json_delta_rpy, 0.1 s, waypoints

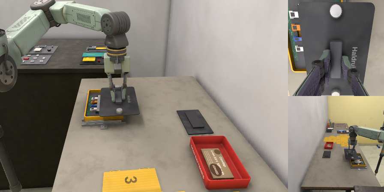R 589 74 87, 1 0 -100, 100 -1 1, 21. Base. Camera 566 -630 459, 14 87 -47, 99 -14 3

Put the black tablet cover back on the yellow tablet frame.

{"arm": {"position": {"x": -51.6, "y": 45.5, "z": -12.9}, "rotation": {"roll": 0.4, "pitch": 0.8, "yaw": 0.1}, "grip": 0.09}, "base": {"forward": 0.0, "left": -0.1, "turn_left": 0.0}}
